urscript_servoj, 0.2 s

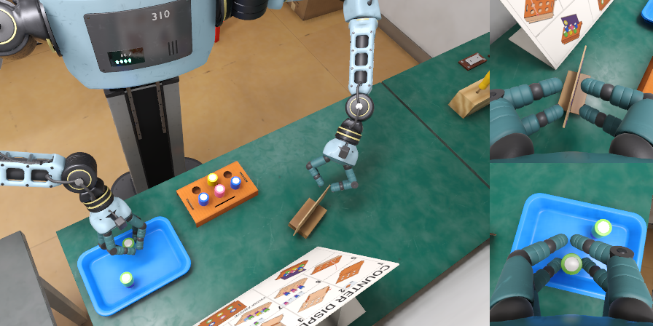R joints 47 63 -95 132 12 -56 158, 380 -143 82, 52 22 -83, 39 -92 0, 2, tips 19 -12 128, 19 6 126, -19 20 130, -19 -19 130. L joints 84 95 -122 110 -39 21 -172, 421 340 128, 53 -53 -67, -71 -70 0, 18, tips 18 17 109, 19 -17 109, -19 -17 109, -19 17 109. Torso joints 767. Base. Camera 749 -89 974, -47 27 -84, 37 92 9
servoj([0.8270, 1.0920, -1.6545, 2.2988, 0.2174, -0.9824, 2.7602]) # right
rq_move(250) # right
set_thumb([0.019, -0.012, 0.128]) # right
set_index([0.019, 0.006, 0.126]) # right
set_middle([-0.019, 0.020, 0.130]) # right
set_ring([-0.019, -0.019, 0.130]) # right
servoj([1.4644, 1.6659, -2.1364, 1.9267, -0.6782, 0.3595, -3.0070]) # left
rq_move(214) # left
set_thumb([0.018, 0.017, 0.109]) # left
set_index([0.019, -0.017, 0.109]) # left
set_middle([-0.019, -0.017, 0.109]) # left
set_ring([-0.019, 0.017, 0.109]) # left
set_torso([0.767])
set_base([0.000, 0.000, 0.0000])

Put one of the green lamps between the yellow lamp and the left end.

servoj([0.8934, 1.0354, -1.6247, 2.3944, 0.3451, -1.1259, 2.6917]) # right
rq_move(251) # right
set_middle([-0.019, 0.006, 0.126]) # right
set_ring([-0.019, -0.006, 0.126]) # right
set_middle([-0.019, -0.018, 0.110]) # left
set_ring([-0.019, 0.018, 0.109]) # left
set_base([0.000, 0.000, -0.0001])
